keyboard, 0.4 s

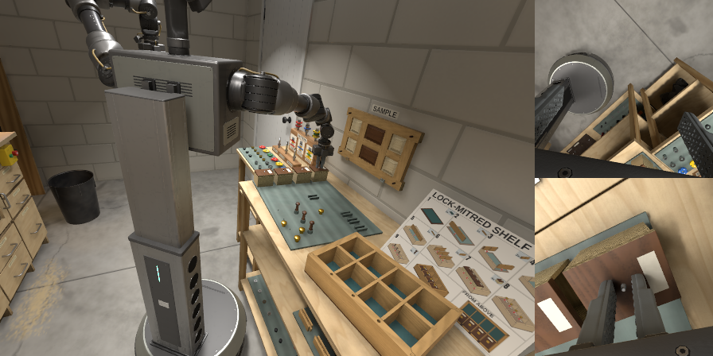R 347 567 1268, 0 100 0, 99 0 12, 17. L -543 147 1310, 0 100 0, 59 0 81, 110. Base. Camera 1519, 4 47 88, 100 -8 0

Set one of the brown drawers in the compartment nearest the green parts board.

R> x17
